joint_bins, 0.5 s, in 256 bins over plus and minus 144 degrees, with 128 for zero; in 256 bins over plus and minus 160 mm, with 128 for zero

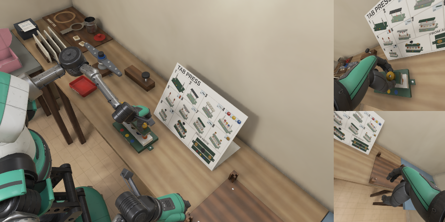R joints 122 94 -88 115 86 -81 22, 439 -411 258, 0 0 -100, 100 -1 0, 50, tips 15 14 124, 24 79 126, 7 79 126, -10 40 66, -21 39 59. L joints 111 15 -99 94 70 -101 119, 516 12 141, 1 -1 -100, -74 -67 0, 25, tips 15 -26 125, 24 -67 125, 7 -66 125, -10 -41 66, -22 -39 60. Torso joints 245. Base. Camera 313 -658 1064, 27 58 -77, 91 -42 0

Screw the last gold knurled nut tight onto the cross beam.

128 128 128 128 128 128 128 133 128 128 128 128 128 128 128 128 128 128 128 128 128 128 128 131 118 121 112 144 122 148 22 128 125 127 128 132 127 127 130 127 128 128 128 128 128 128 128 128 128 128
